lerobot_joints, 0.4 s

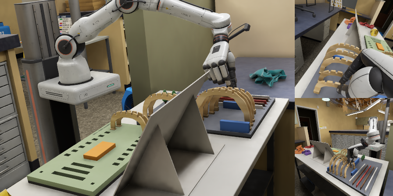R joints -29 54 59 -70 87 112, 792 210 122, 34 1 -94, 6 -100 1, 0, tips 21 56 176, 23 76 178, 9 62 97, -14 57 86, -30 57 78. Torso joints 484. Base. Camera 1503 -1082 575, -64 70 -31, 76 65 -10
{"j1.pos": -28.8, "j2.pos": 54.2, "j3.pos": 59.4, "j4.pos": -69.8, "j5.pos": 87.3, "j6.pos": 112.4, "grip.pos": 0, "thumb_x.pos": 21.3, "thumb_y.pos": 55.5, "thumb_z.pos": 176.4, "index_x.pos": 23.2, "index_y.pos": 76.0, "index_z.pos": 178.1, "middle_x.pos": 8.7, "middle_y.pos": 62.0, "middle_z.pos": 96.9, "ring_x.pos": -13.7, "ring_y.pos": 56.7, "ring_z.pos": 86.2, "little_x.pos": -29.6, "little_y.pos": 57.0, "little_z.pos": 77.6, "t1.pos": 483.6, "forward.pos": 0.0, "left.pos": 0.0, "turn_left.pos": 0.0}

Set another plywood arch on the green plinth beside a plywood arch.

{"j1.pos": -27.8, "j2.pos": 47.3, "j3.pos": 60.1, "j4.pos": -69.5, "j5.pos": 91.6, "j6.pos": 104.9, "grip.pos": 0, "thumb_x.pos": 23.3, "thumb_y.pos": 73.3, "thumb_z.pos": 170.3, "index_x.pos": 26.4, "index_y.pos": 57.9, "index_z.pos": 171.1, "middle_x.pos": 9.2, "middle_y.pos": 62.6, "middle_z.pos": 90.4, "ring_x.pos": -14.1, "ring_y.pos": 58.1, "ring_z.pos": 81.0, "little_x.pos": -30.2, "little_y.pos": 58.9, "little_z.pos": 72.6, "t1.pos": 483.7, "forward.pos": -0.1, "left.pos": 0.0, "turn_left.pos": 0.0}
